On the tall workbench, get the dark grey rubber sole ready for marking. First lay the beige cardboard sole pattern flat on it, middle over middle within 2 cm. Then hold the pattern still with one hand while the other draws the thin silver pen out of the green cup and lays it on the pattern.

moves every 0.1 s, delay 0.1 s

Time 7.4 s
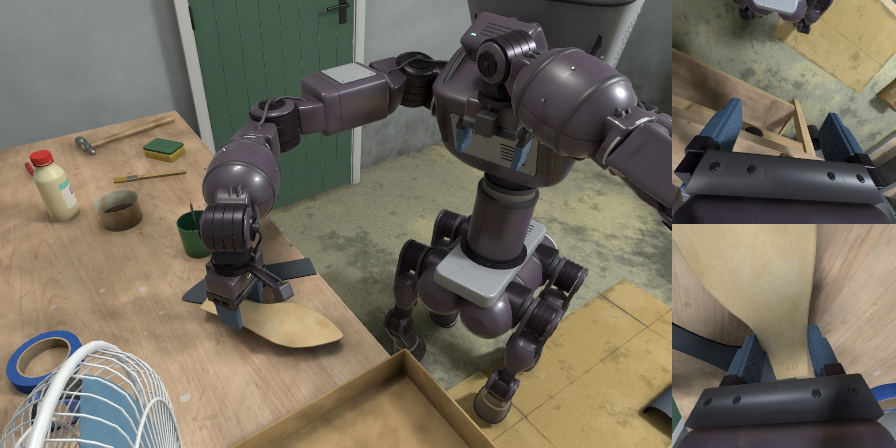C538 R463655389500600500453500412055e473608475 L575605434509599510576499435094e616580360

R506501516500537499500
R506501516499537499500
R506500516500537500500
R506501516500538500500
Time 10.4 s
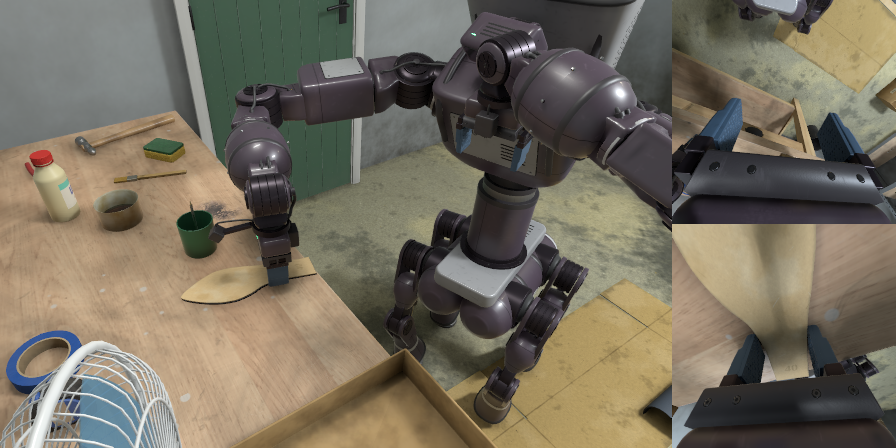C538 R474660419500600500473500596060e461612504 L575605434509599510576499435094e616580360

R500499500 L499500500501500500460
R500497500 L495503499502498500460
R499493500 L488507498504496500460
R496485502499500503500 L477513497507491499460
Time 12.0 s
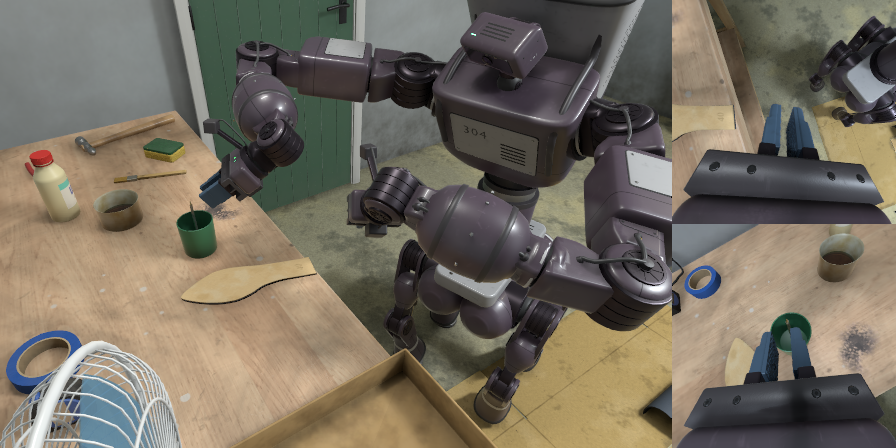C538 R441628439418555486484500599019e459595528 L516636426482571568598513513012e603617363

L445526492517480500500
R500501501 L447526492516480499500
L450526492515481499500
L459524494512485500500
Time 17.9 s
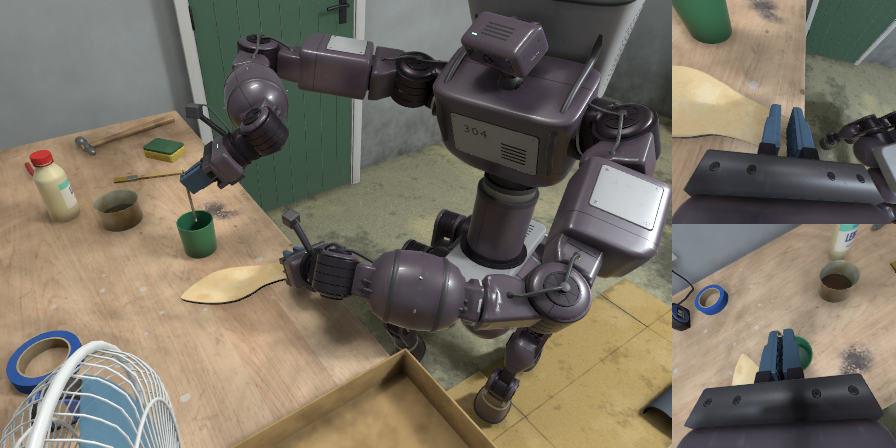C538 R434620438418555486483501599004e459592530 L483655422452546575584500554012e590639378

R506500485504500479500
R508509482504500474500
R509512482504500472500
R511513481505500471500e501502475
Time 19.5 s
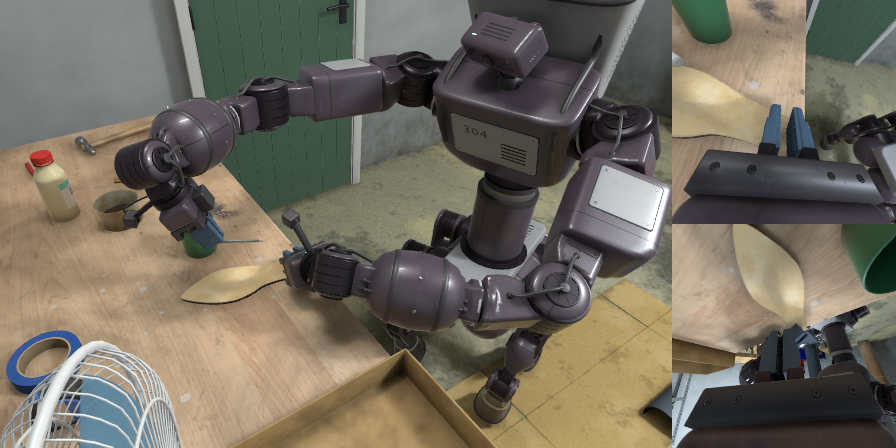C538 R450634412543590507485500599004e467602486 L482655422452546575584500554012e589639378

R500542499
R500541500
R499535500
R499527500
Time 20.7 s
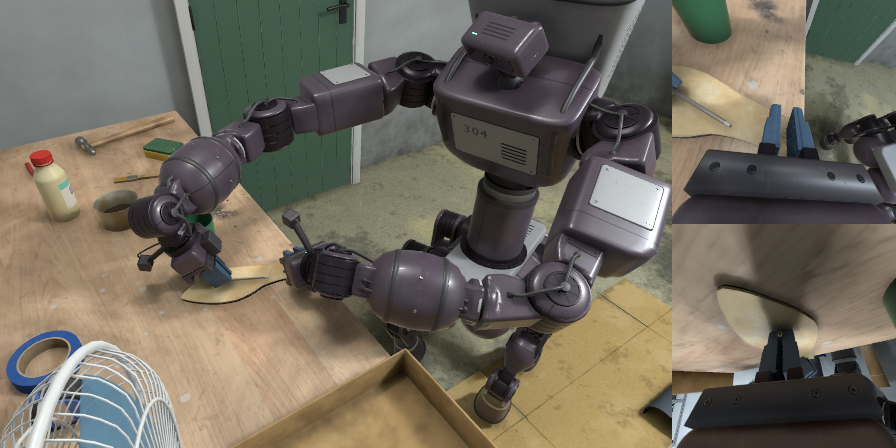C538 R450658411547588507485500599004e468613484 L483655422452546575584500554012e590639379

hold
hold
hold
R499501499
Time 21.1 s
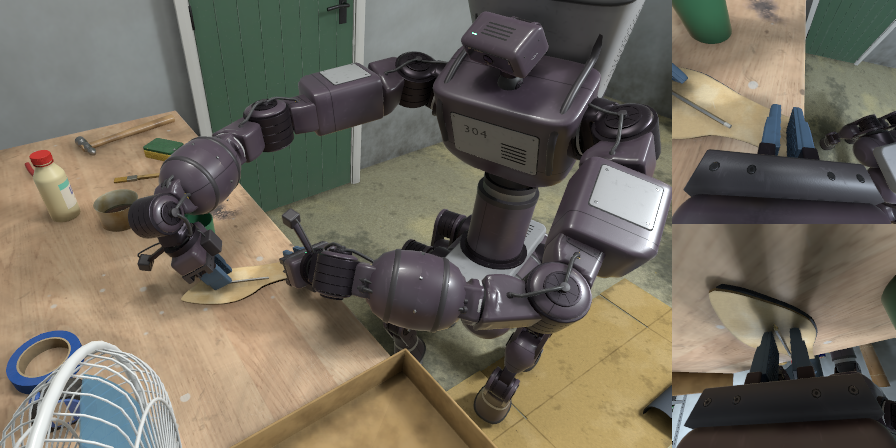C538 R450658411547588508485499599017e468613484 L483655422452546575584500554012e590639378

R499498499
R500494499500500500540
R500483502500500500540
R501473505500500500540
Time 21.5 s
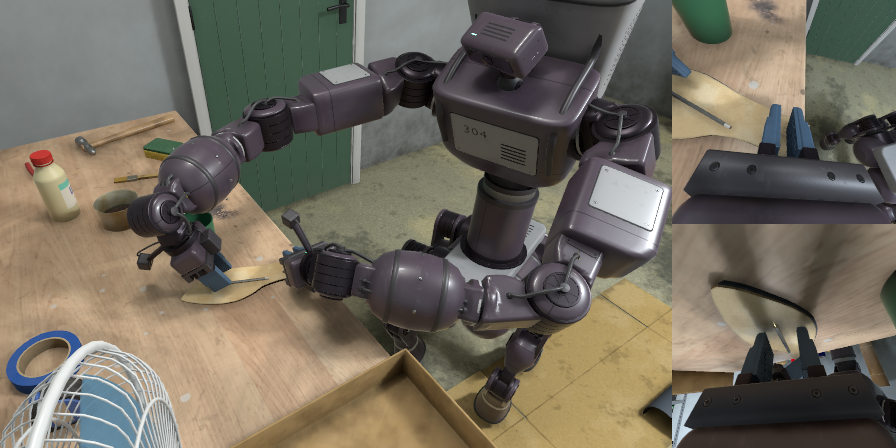C538 R450656411547588508485499599039e468612484 L482655422452546575584500554012e589639378

R501465508500500500540 L501506500
R502463511500500499533 L501505500499500499540
R502466511 L501501500499500499540
R501473509 L502495500500500499540
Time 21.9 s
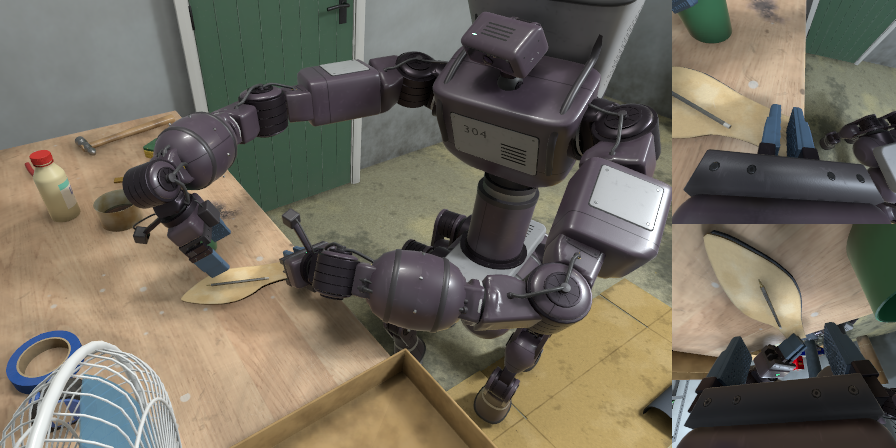C538 R451642415547588508485499599094e465606489 L483655422452546575584500554012e590639378

R501484505500500500500 L506484499500500500540
R501492503 L511472498500500500540
R501498501 L516467498500500500540e512480484
L518467498500500500540e513480483
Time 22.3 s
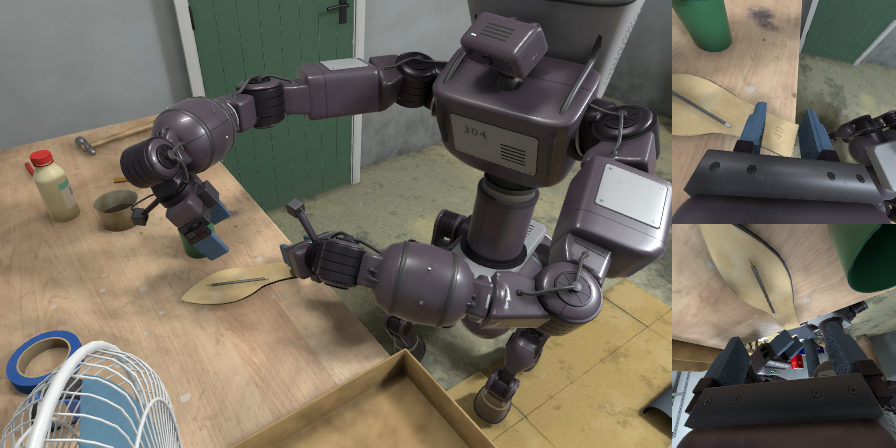C538 R452635417547588507485500599094e464603492 L486647422452547575584499554049e591636375

L516474497500500500538
L511481498
L506490499
L503496500
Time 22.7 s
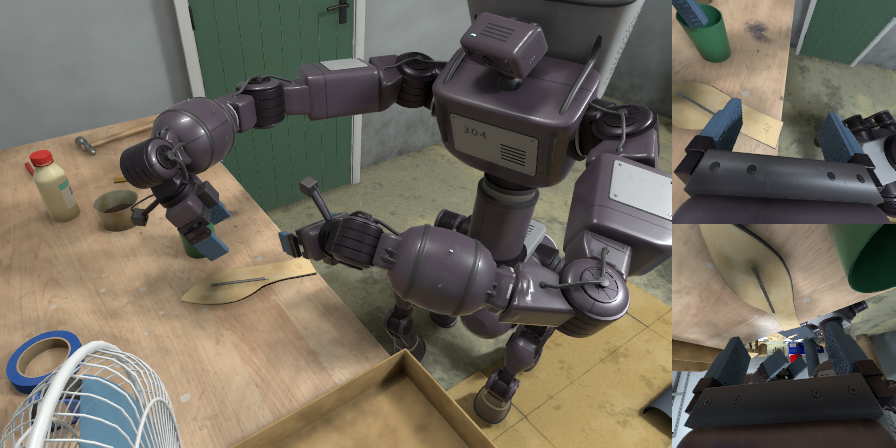C538 R452635417547588508485500599094e464603492 L491637421452547574584500554094e596630370

hold
hold
hold
hold
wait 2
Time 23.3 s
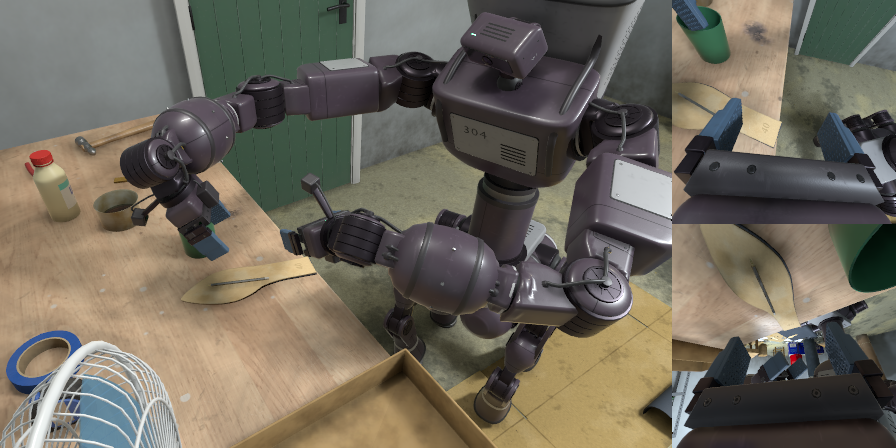C538 R452635417547588507485500599094e464603492 L492637421452547575584500554094e597629369

hold
L499502500
hold
hold
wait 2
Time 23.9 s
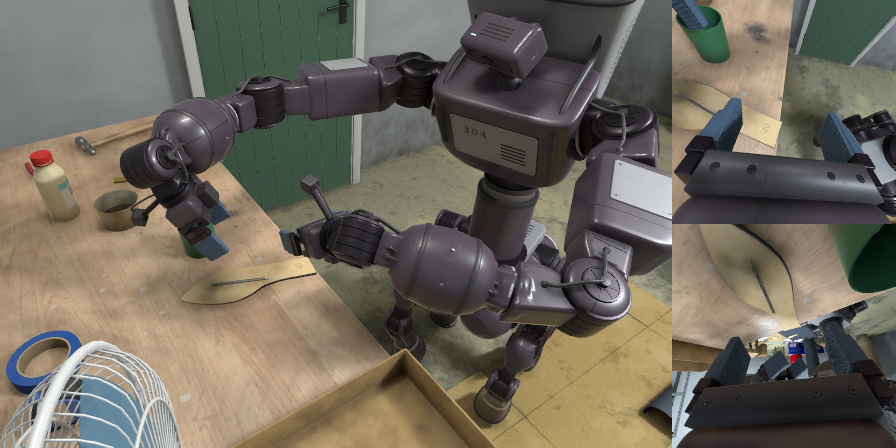C538 R452635417547588508485500599094e464603492 L492637421452547575584499554094e596629369

hold
hold
hold
hold
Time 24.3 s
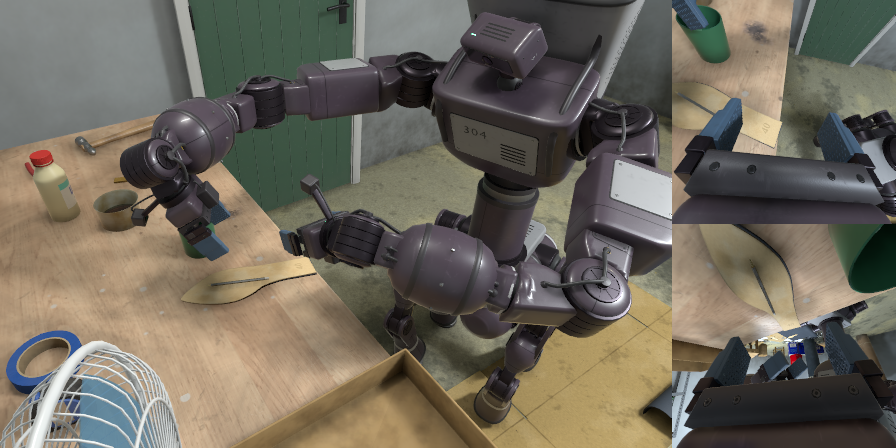C538 R452635417547588508485500599094e464603492 L492637421452547575584499554094e596629369

hold
hold
hold
hold
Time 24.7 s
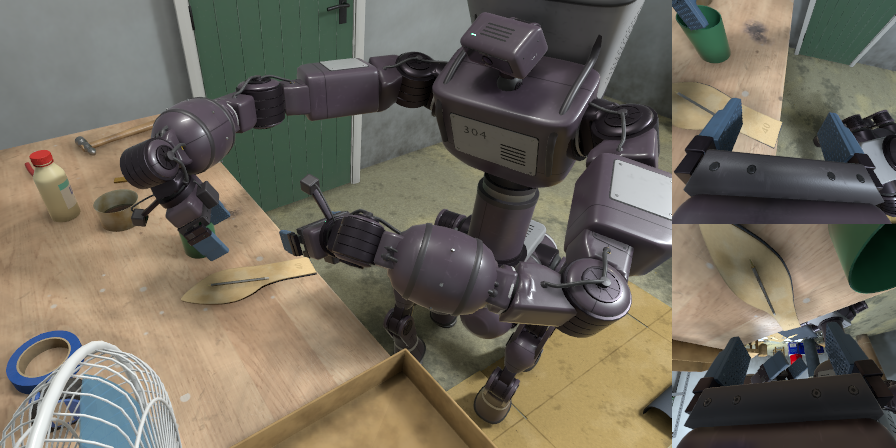C538 R452635417547588508485500599094e464603492 L492637421452547575584499554094e596629369

done
